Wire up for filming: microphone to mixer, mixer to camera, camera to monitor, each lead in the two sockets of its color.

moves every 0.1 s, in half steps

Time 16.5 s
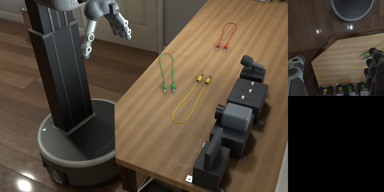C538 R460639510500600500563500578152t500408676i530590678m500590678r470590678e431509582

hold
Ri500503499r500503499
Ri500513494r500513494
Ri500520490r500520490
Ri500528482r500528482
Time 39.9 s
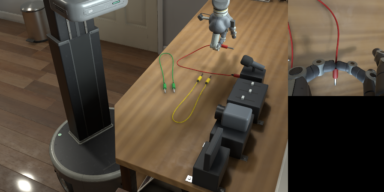C538 R577692587511598516553481583000t500487657i530598675m500510659r470598675e512546570

R434500397511496495500e457484395
R433504396511494495500e455488407
R435506396514494495500e453496411
R440510394514494495500e451506409
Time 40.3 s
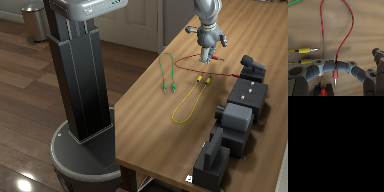C538 R563693564515595526548470582000t500487657i530598676m500510659r470598676e501543548

R444514393513494493500e442520397
R445520392513494493500e435532390
R458524399511494495500e442542406
R473528412510496496500e456546426
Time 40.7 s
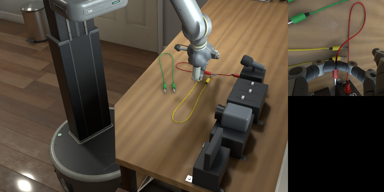C538 R553698541518592535543461581000t500487657i530598676m500510659r470598676e488549526

R491530436507498496500e477546450
R506528458e495538472
R510522476e504528487
R510512490500500500500e507516496
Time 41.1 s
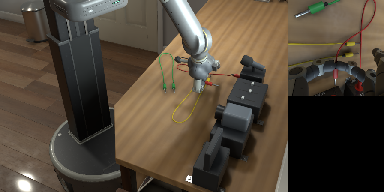C538 R553703533519591538542458580000t500487657i530598676m500510659r470598676e486558518

R506506497
hold
hold
hold
R517500492497504497500
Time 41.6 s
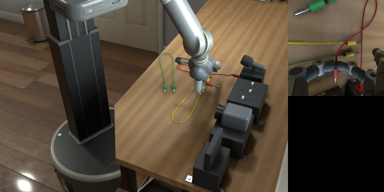C538 R554703533519591538542458580000t500487657i530598676m500510659r470598676e486559518

R534500484497506494500
R540500481499504496500
R540500481499504499500
R536498482
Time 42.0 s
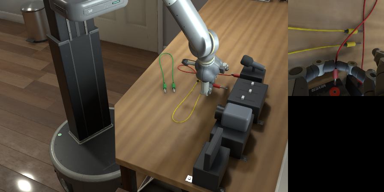C538 R562704529523591535544458579000t500487657i530598676m500510659r470598676e489562519

R529498486
R521500488
R516500490
R511500495
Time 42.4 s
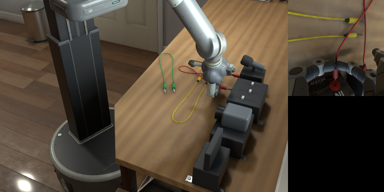C538 R568703526523591535544458579000t500487657i530598676m500510659r470598676e491564519

R509500494
hold
hold
hold
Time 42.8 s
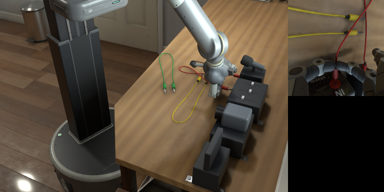C538 R569704525523591535544458579000t500487657i530598676m500510659r470598676e492565519

R504498499497496494500
R507498496495492489500
R509500494495490486500
R513500493495490486500
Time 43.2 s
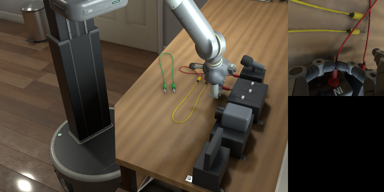C538 R570704525528590534536457583000t500487657i530598676m500510659r470598676e489566517

R519498490495490486500
R524496488493490487500
R521496490
R526494486
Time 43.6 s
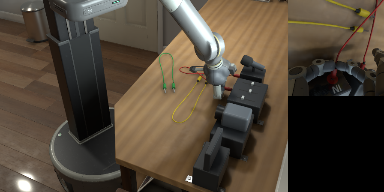C538 R572704524532589533529458586000t500486658i530598676m500510659r470598676e487567515

R530494485
R527496488
hold
hold
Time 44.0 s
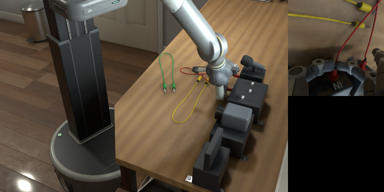C538 R574704523532589533529458586000t500486658i530598676m500510659r470598676e488569516

hold
R509496497
R500498500
R496498501
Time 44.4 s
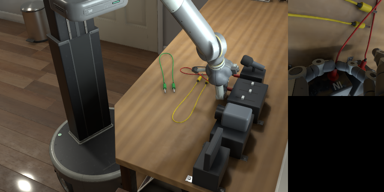C538 R574704523533589532529458586000t500486658i530598676m500510659r470598676e488568515

R493498504
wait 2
Rt500508496i500499500m500489494r500499500
hold
Rm500490494
Rt500504497i500508496m500494496r500507496
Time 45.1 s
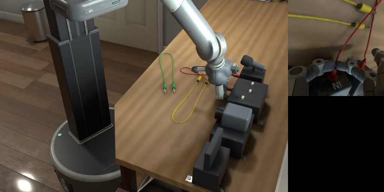C538 R574703523533589532529458586000t500486658i530596676m500509660r470596676e488567515

Rt500498499i500517490m500503499r500517490
R493502504t500493500i500522486m500509500r500517490
R489500505t500493500i500521485m500510501r500516489
R479490507i500514489r500514489
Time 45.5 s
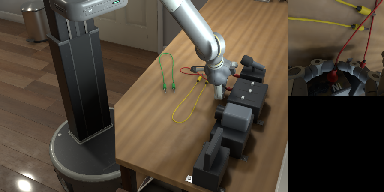C538 R572703523532589532528458586011t500482658i530618663m500516659r470614666e487567515

R465482506500502500500m500503501r500511491
R445472512499506501500t500499500
R426466519497512503500
R408462525496526507500
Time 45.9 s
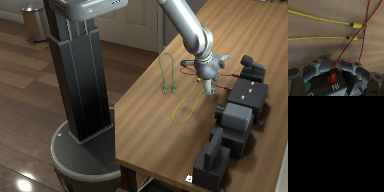C538 R561698526533590529533460585016t500479658i530624657m500519660r470624657e479557514

R393462531496538513500
R390470536493550518500
R395480538494560523500
R402488536497568525500
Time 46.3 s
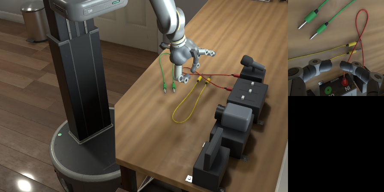C538 R537691533530594513567469568016t500479658i530625657m500519660r470624657e475536526

R409492532498570527500
R423498527501562524500
R439504523502552520500
R452512516503540517500
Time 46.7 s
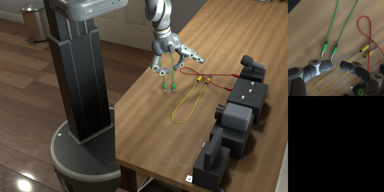C538 R521691538519598503593481533016t500479658i530625657m500519660r470624657e481527542

R467514512504528513500
R483514508504516507500
R491512503
R497508500499500501500
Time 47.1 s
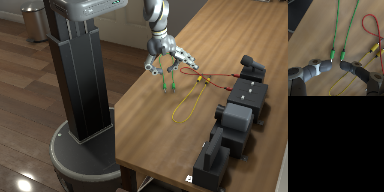C538 R514693541512599502598487514016t500479658i530625657m500519660r470624657e485528545

hold
R501502501500500500500
hold
hold
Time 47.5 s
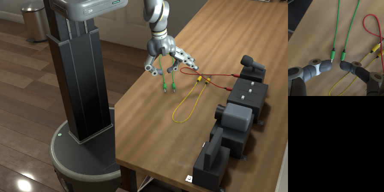C538 R514694541512599502598488514016t500479658i530625657m500519660r470624657e485529545

hold
R500512506
R498528510
R498542513
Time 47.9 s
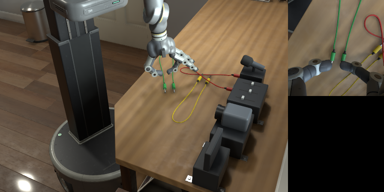C538 R514697542512599502598488514016t500479658i530625657m500519660r470624657e487532543

R500550514e516548459
R500550511e513550456
R498546507500498500500e511548462
R500536503e508538470
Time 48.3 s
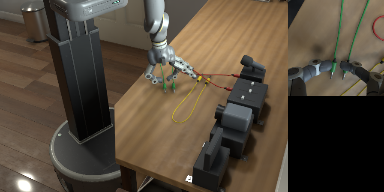C538 R514708544512599502598488515016t500479658i530625657m500519660r470624657e490542534

R500526500t500505500m500495500
R500514500
R500508500t500505500m500495500
Rt500503501m500495500
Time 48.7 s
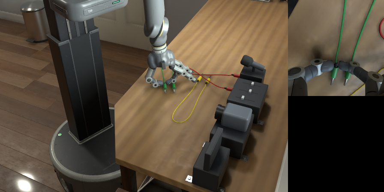C538 R514712544512599502598488515009t500483657i530625657m500515660r470624657e491546532

Rt500502501m500495500
Rt500497501m500499499
Rt500501500i500498502m500494497r500498502
Rt500504498i500493506m500490494r500495505
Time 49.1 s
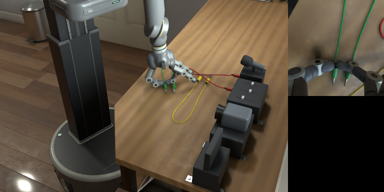C538 R514712544512599502598488515004t500484656i530624657m500512660r470624657e491546532

Rt500506498m500488494r500493506
Ri500492506r500492506
Ri500492506m500492496r500492506
Rt500503500i500492506m500496498r500492506
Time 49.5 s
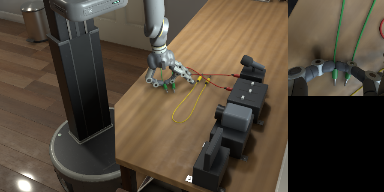C538 R514712544512599502598488515000t500485656i530617663m500508659r470616664e491546532

R501494499t500502500i500492505m500497499r500492505
R501482499r500495503
R501468499500498500500i500499501r500498501
R504454496500494497500i500501500m500496498
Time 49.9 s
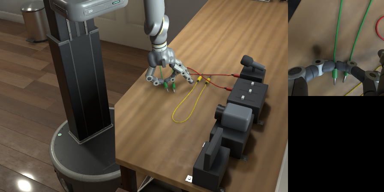C538 R514708544512599502598488516000t500485657i530608669m500509659r470608669e490542534

R510440487501486496500t500503499i500497502r500498502
R519434476503476492500i500496502r500496502
R533444462504460487500i500497501
R543460450507446485500r500499500
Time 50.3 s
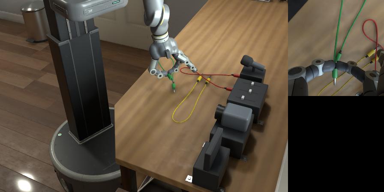C538 R519695539518598506592481534000t500485657i530606671m500509659r470605671e481532536

R551480440510438482500i500502499r500503499
R552500436513436482500i500503498r500504498e456546420
R558514433514438483500i500504498r500504498
R563524436514444486500i500504498r500503498
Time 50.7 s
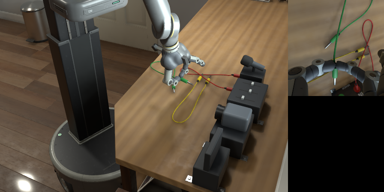C538 R531694526522594525563467570000t500485657i530608669m500509660r470608669e473540522

R560532444513458490500i500503498r500503498
R553536457510472493500
R540532472504484496500
R529526484501492499500
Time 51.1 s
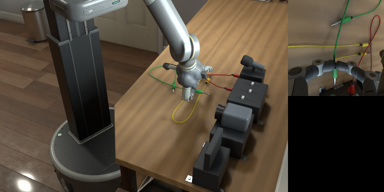C538 R542701517519591537542458580000t500486657i530611667m500509659r470611668e476557512

R519518490
R509510494i500499501r500499501
R503504497i500496503r500496502
Ri500494504r500495503
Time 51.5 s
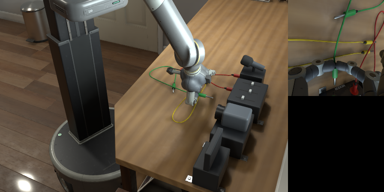C538 R545703515519591538541458581000t500486657i530610668m500509659r470610668e478561512

Ri500493504
Rr500495503
hold
Ri500498501r500496502
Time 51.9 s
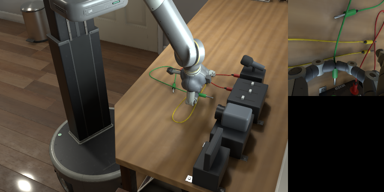C538 R545703515519591537542458581000t500486657i530604672m500509659r470604672e478561512

R503500500
R517498492500504497500
R531498484500506497500
R540498478499504499500
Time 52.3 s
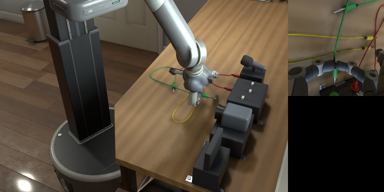C538 R548703513521590537543457580000t500486657i530603672m500509659r470602673e479562512

R541500480499502499500
R537500484
R529500486
R520500489
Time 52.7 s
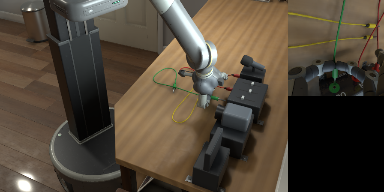C538 R556703509522591536544458579000t500486657i530603672m500509659r470602673e483566512

R517500492
R513498493
R509500494
hold
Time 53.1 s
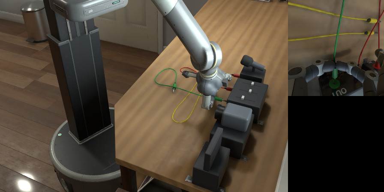C538 R559703508522591536543458580000t500486657i530603672m500509659r470602673e484568513

hold
R500498500
hold
hold
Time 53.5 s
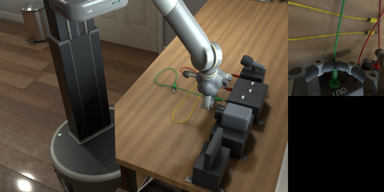C538 R560703508522591536543458580000t500486657i530603672m500509659r470602673e484568513

R504500499497498494500
R507500496495494489500
R509500494495490486500
R511498495493490484500
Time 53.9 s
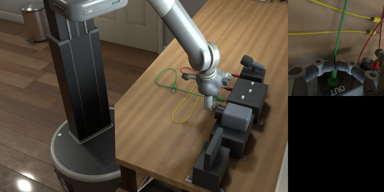C538 R561703507528590534536457583000t500486657i530602672m500509659r470602673e482568511

R516498490493490484500
R520498492495492486500i500501500m500496498r500501499
R520498489t500503499m500495498
R524496488t500504498m500494497r500501500
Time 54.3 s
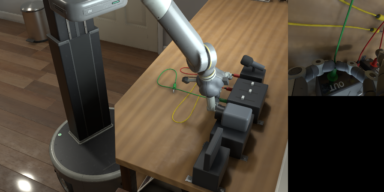C538 R564703505533589533529457586000t500485658i530604672m500508659r470603672e479569509

R524498491499498499500i500499500
R521498490t500505497m500493496r500499501e517504509
Rt500506497i500499500m500492496e515504507
Ri500499501m500491496r500498501
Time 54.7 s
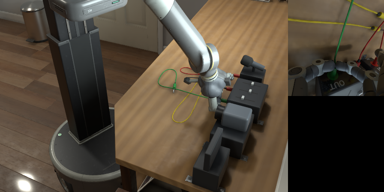C538 R565703505532589533529457586000t500486657i530602672m500509659r470602673e481570509

Ri500497502m500490495r500497501
Rt500507497i500496502m500489495r500496502
R518498493i500495502r500495502
R510498496
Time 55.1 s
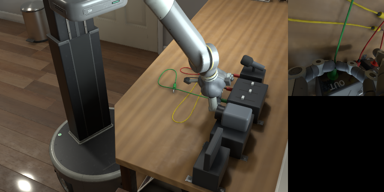C538 R565703505533589533529457586000t500486658i530598675m500509659r470598675e480570509

R501500501i500497501r500496502
R496500504
R493502507
hold
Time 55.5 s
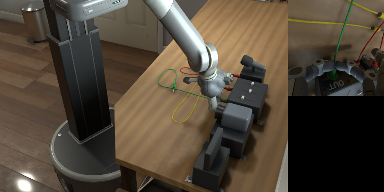C538 R564703505533589532528458586000t500485658i530595676m500507659r470595676e480569509

R494502506
hold
R493502504
Rt500508495m500490494
R494502503t500505496i500507497m500494496r500508496
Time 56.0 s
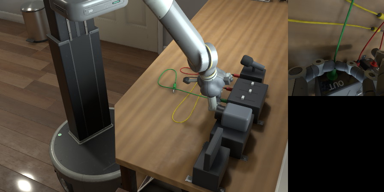C538 R564703505533589533528458586000t500486658i530595676m500507659r470595676e479569509

Rt500498498i500519489m500504499r500519489
R494502506t500494500i500523486m500510501r500522486
R491500506t500493500i500520487m500511501r500519487
R481490507i500514490r500513490
